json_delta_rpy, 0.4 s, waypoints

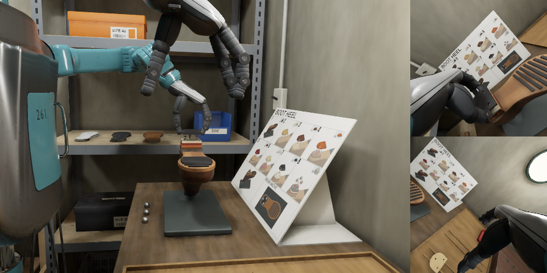R 387 -310 318, 0 0 -100, 100 0 0, 96, tips 15 -12 123, 21 106 124, 4 106 125. L 471 106 208, 1 0 -100, -100 8 -1, 47, tips 15 -13 125, 24 -75 126, 6 -75 126. Base. Camera 308 -702 314, 24 96 -15, 97 -24 2

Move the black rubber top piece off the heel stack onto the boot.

{"right": {"position": {"x": 1.0, "y": -0.8, "z": -0.3}}, "left": {"position": {"x": -0.1, "y": -44.3, "z": -3.4}, "grip": 0.33, "thumb": {"thumb_x": 0.2, "thumb_y": -10.6, "thumb_z": -0.9}, "index": {"index_x": -0.4, "index_y": 4.9, "index_z": -0.9}, "middle": {"middle_x": -0.1, "middle_y": 6.0, "middle_z": -1.2}}, "base": {"forward": 0.0, "left": 0.2, "turn_left": 0.0}}
